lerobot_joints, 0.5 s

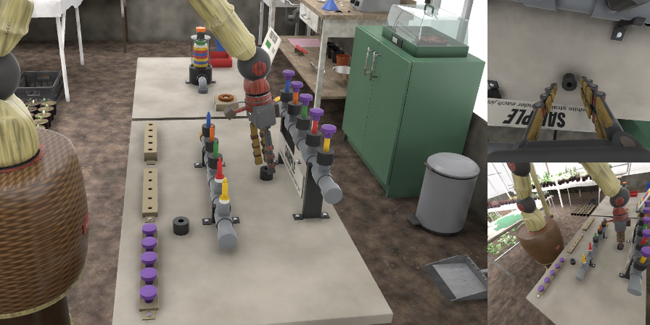R joints -15 23 35 83 0 28 0, 652 172 52, 17 5 -98, -27 96 0, 52. Torso joints 249. Camera 505 -1079 697, 6 89 -46, 100 -5 4
{"j1.pos": -15.3, "j2.pos": 23.3, "j3.pos": 35.2, "j4.pos": 83.2, "j5.pos": 0.2, "j6.pos": 27.7, "j7.pos": -0.4, "grip.pos": 39, "t1.pos": 248.6}

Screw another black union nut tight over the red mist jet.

{"j1.pos": -15.6, "j2.pos": 24.9, "j3.pos": 35.9, "j4.pos": 82.6, "j5.pos": 0.0, "j6.pos": 26.0, "j7.pos": 0.0, "grip.pos": 21, "t1.pos": 248.6}
